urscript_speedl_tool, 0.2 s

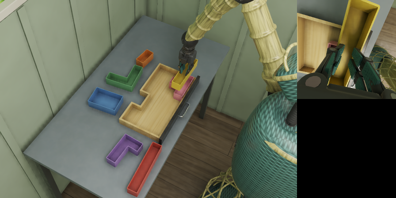R 234 1407 1278, 1 100 0, 86 0 -51, 29. Camera 1553, 2 80 61, 100 -2 0

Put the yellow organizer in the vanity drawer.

speedl(in_tool([-0.275, -0.061, 0.000, 0.01, 0.00, -0.07]), a=5)
rq_move(186)
